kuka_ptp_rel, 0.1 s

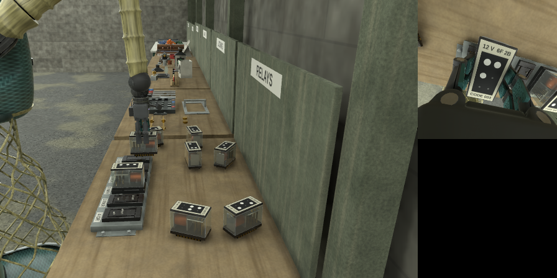R joints 130 8 -15 126 60 -7 -49, 539 -376 993, 0 -1 -100, -44 -90 1, 56. Torso joints 846. Base. Camera 57 -1673 1481, 49 80 -34, 85 -52 1

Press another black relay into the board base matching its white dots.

PTP_REL {A1 -0.08, A2 1.16, A3 2.21, A4 0.86, A5 2.61, A6 2.69, A7 -2.12}
GRIP(44.8)
